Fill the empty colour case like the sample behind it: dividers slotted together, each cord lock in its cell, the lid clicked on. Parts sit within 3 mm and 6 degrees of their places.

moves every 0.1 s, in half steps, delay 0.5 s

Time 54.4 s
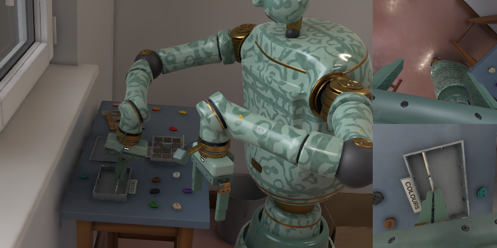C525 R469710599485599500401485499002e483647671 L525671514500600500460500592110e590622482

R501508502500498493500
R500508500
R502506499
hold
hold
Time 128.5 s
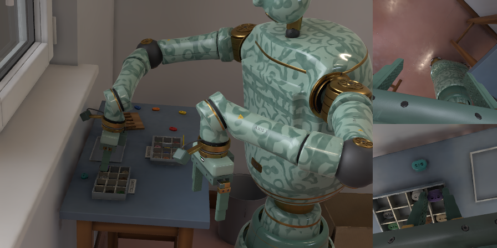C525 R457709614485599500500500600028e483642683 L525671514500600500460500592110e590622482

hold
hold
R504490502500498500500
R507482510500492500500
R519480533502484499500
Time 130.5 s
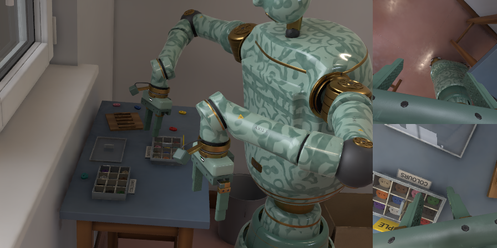C525 R489705669488599491441500581043e517629737 L525671514500600501460500592110e590622482

R526522543500480500500
R513522520500488500500
R504514507
hold
hold
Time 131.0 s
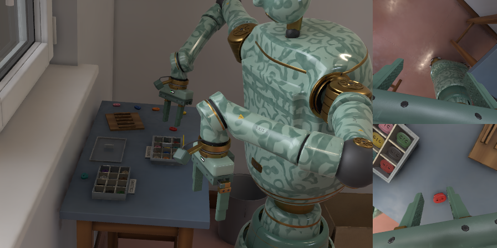C525 R505708695491599488419500559043e547613747 L525670514500600500460500592110e590622482

hold
hold
R497500499
hold
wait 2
R498492497
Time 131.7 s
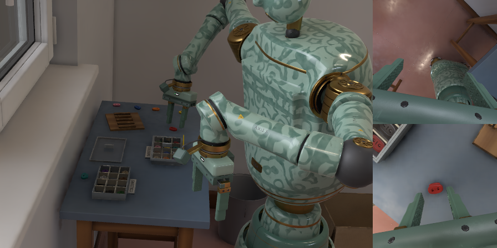C525 R507712699492599487415500553043e551611747 L525671514500600500460500592110e590622482

R496488493
R496496493
R496508493
R497508495
hold
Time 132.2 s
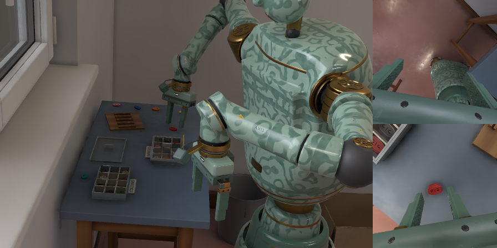C525 R507712699492599487415500553043e550611747 L525671514500600500460500592110e590622482

hold
hold
hold
R498506501
R498514501
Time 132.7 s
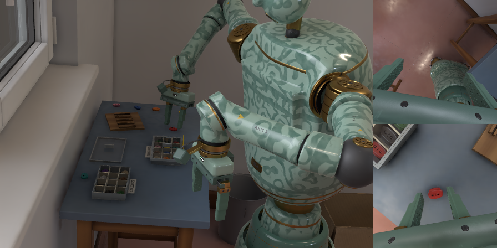C525 R506712698492599487415500553043e548612747 L525671514500600500460500592110e590622482

R500514500
R502510499
R502506499
R500502500500500500460
R500500500500500500460
R500500500500500500466
hold
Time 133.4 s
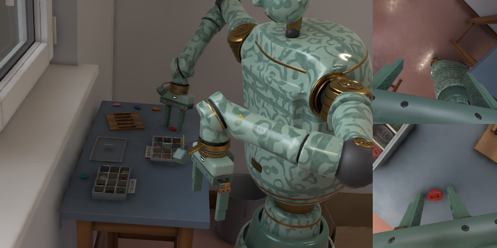C525 R505714698492599487415500553043e547613747 L525671514500600500460500592110e590622482

R500498500
R500488500500502500500
R499478496500504500500
R490470473500512500500
R478466448502520499500
R465468420501524497500
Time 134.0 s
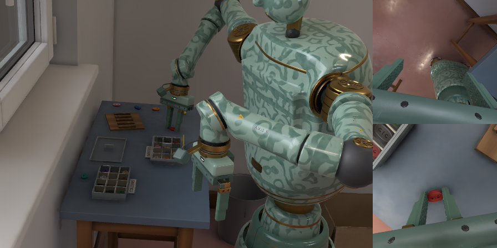C525 R505715697492599487415500553027e546614747 L525671514500600500460500592110e590622482

R457474401499526498500
R452480390500528500500
R451484389500528500500
R451488389500526500500
R451490386500526500500e384550418
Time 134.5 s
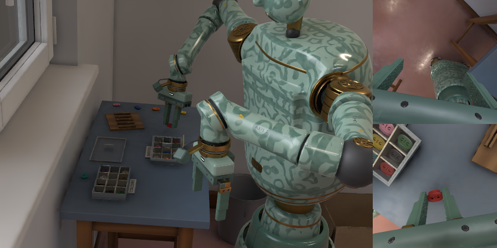C525 R502708690491599489422500562027e544614747 L525671514500600500460500592110e590622482

R451492386500526500500e393540405
R450494387500526500500e405530399
R451496386498526501500
R451498386498526501500
R453500388498526501500
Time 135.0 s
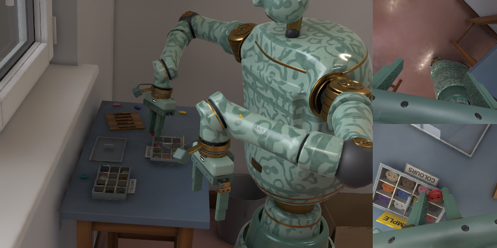C525 R489704660489599492439500579027e515630736 L525671514500600500460500592110e590622482

R451500389498526501500
R451502389498526501500
R450504387499526503500
R452508390498526504500
R453510392498528504500
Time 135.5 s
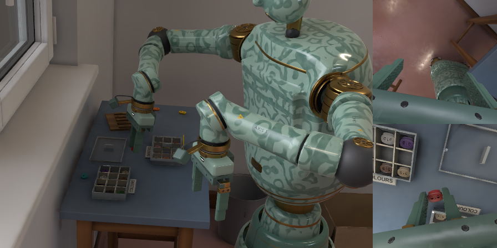C525 R475703630488599495460500592027e490639707 L525671514500600500460500592110e590622482

R460514409498526504500
R468518430498522504500
R480522458497516502500
R489520483497510502500
R496512498
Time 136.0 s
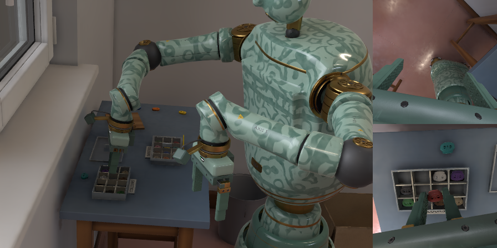C525 R462705599486599499484499599027e481641675 L525671514500600500460500592110e590622482

R498506501500502500500
R501502502
R501500502
hold
hold
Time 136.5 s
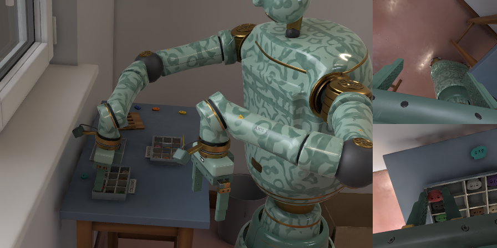C525 R456709586484599500499500600027e483643655 L525671514500600500460500592110e590622482

hold
R501498502
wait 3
R501500502
R499500503500502500500
hold
R500500500500500500515
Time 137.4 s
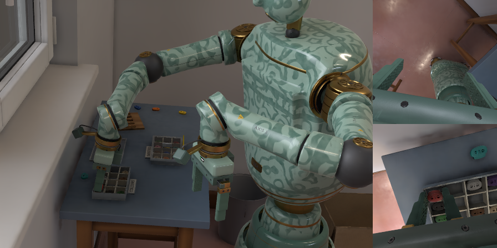C525 R456709586485599500500500600027e483644655 L525671514500600500460500592110e590622482

hold
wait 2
R501498502500500500492
R502490503500502500500
R503482512499506498500
R504482538499512498500
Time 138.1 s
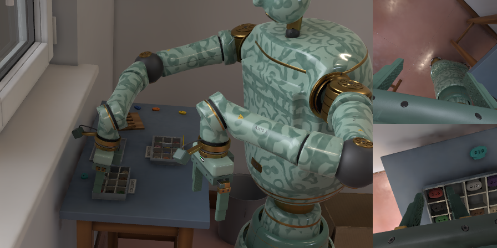C525 R456710586485599500500500600042e483644655 L525671514500600500460500592110e590622482

R506484568498516497500
R510488596498518497500
R512490614496520498500
R513492625497520495500
R513494625498520494500
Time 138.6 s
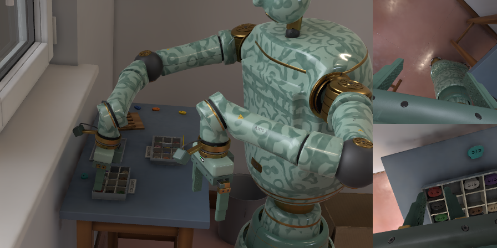C525 R456708587485599500503500600034e483643657 L525671514500600500460500592110e590622482

R514496627499520496500
R515498629498520497500
R513498630498520497500
R512500628499518496500
R515500629499518496500
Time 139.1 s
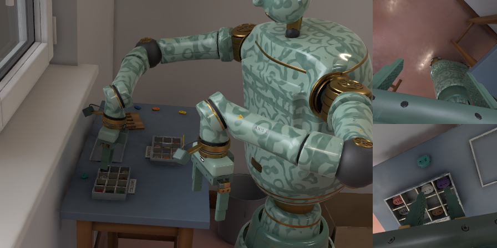C525 R459705613487599500519503598034e482640683 L525671514500600501460499592110e590622482

R514500627499518496500
R513500625499518496500
R513502625499520496500
R514502627499520496500
R514502627499518496500
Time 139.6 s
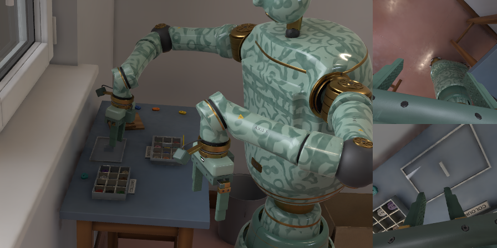C525 R462704647490600500536504593034e493636713 L525671514500600501460499592110e590622482

R513502625501518497500
R513504625501520497500
R512506624501520497500
R514508623499520496500
R514510623499520496500e541488516
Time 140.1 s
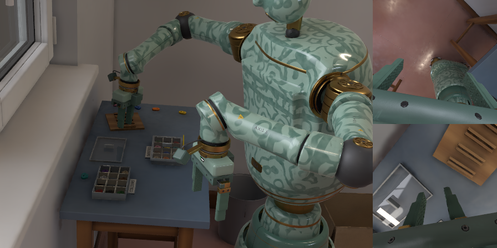C525 R466705681494600500552503585034e513629735 L525671514500600501460500592110e590622482

R514510620501520497500e537492512
R510514603501520497500e522498507
R509518583501518497500
R505518547502512499500
R504518521502506499500
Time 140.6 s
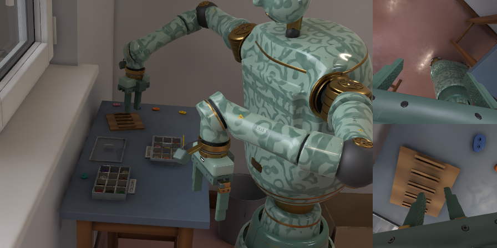C525 R469707718498600500568502573034e532621744 L525671514500600500460500592110e590622482

R502510506
R501502502500502500500
R500500500
hold
hold
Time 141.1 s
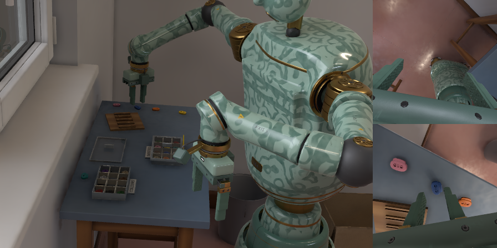C525 R471711739500600500579500562034e535621745 L525671514500600500460500592110e590622482

R500506500500496500500
R501514502500494500500
R501516502
R501512502
hold
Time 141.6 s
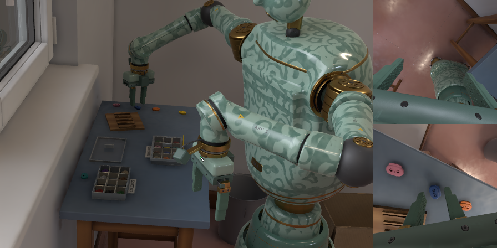C525 R471712740500600500579500561034e534621745 L525671514500600500460500592110e590622482

R500502500500500500466
hold
hold
hold
R502498499
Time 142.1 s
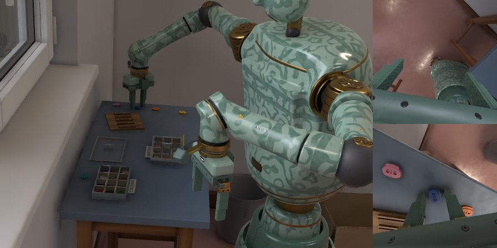C525 R471715740500600500578500563034e533622745 L525671514500600500460500592110e590622482

R502490499500496500500
R501478494501490502500
R499472469500474500500
R498472442500456500500
R496478414500446500500
R494480392500440500500
R493484380500438500500
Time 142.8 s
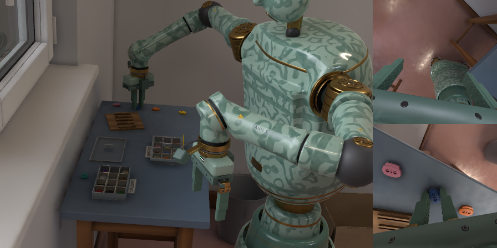C525 R471715740500600500577500564020e533622745 L525671514500600500460500592110e590622482

R494488377499440498500
R493490376499442498500
R494492377500442500500
R494494377500444500500
R493494376500444500500
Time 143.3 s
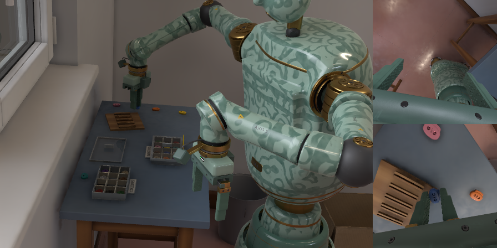C525 R470708722500600500545500589020e532622744 L525671514500600500460500592110e590622482

R493494376500444500500
R494496377500444500500e426524438
R494498377500444500500e425520430
R494498377498444501500
R494498375498444501500
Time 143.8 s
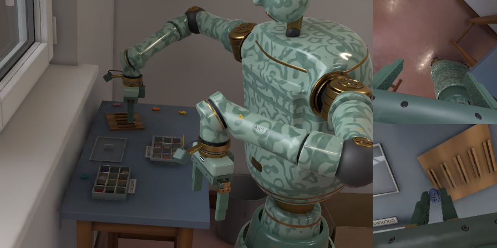C525 R469706689500600500492500600020e517627737 L525671514500600500460500592110e590622482

R494500377500444500500
R494502377500442500500
R494502377498442501500
R494504382498440501500
R495506383498438501500
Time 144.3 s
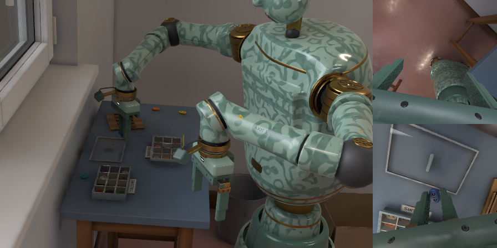C525 R467705655500600500442500582020e497635719 L525671514500600500460500592110e590622482

R495510401500444500500
R496512424498450501500
R498514456498464501500
R499514484498480501500
R499508498498492501500
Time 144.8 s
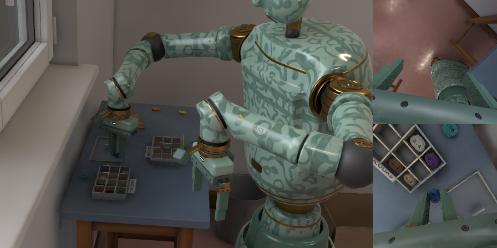C525 R465706619501600500406500534020e483641686 L525671514500600500460500592110e590622482

R500502500
hold
hold
R502500499502500499500
R503500498
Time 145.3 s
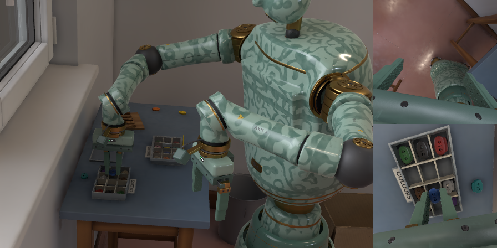C525 R464709605500600500400500501020e482645675 L525671514500600500460500592110e590622482

R503502498
R502502499
R500502500
R500502500500500500514
hold
hold
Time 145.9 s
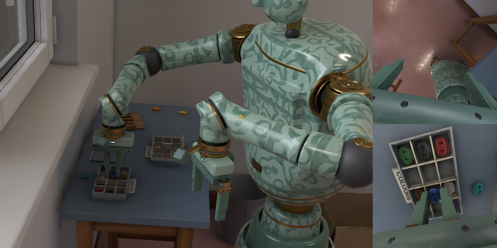C525 R464710604501600500400501500020e482645674 L525671514500600500460500592110e590622482

hold
R501496502
R502490503500496500500
R504484509500490500500
R508482533500478500500
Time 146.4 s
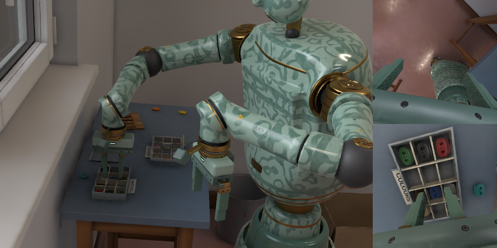C525 R464711604501600500400501500034e482646673 L525671514500600500460500592110e590622482

R512484562500468500500
R517488592500460500500
R520490611500454500500
R523492619500454500500
R524494621500456500500
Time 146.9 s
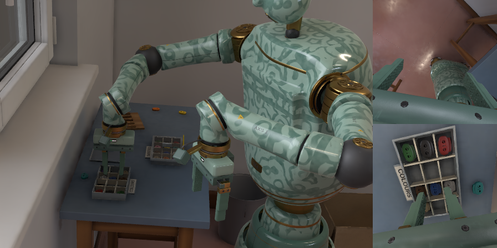C525 R465708606501600500400501494034e482645675 L525671514500600500460500592110e590622482

R522496622502458499500
R523498623502458499500
R525500625502458499500
R523500623502458499500
R522500624502458499500
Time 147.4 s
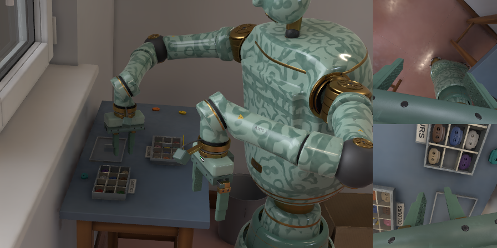C525 R469705633500600500410500456034e487643699 L525671514500600501460499592110e590622482

R522500622500458500500
R522500622500458500500
R523502623502458499500
R523502623503458501500
R523504623501456502500
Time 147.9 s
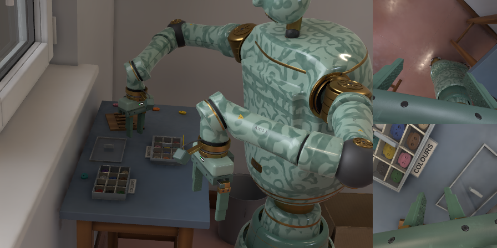C525 R475705666500600500434500425034e505636727 L525671514500600501460499592110e590622482

R524504621500456500500e572458522
R522506622500456500500e569468517
R522508617500454500500
R521512616502454499500
R517512599503456501500
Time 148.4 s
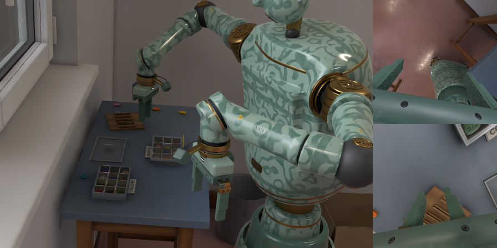C525 R481706698500600500467500406034e528622742 L525671514500600501460500592110e590622482

R514516577501460502500
R510518544500472500500
R505518518502484499500
hold
R501502502
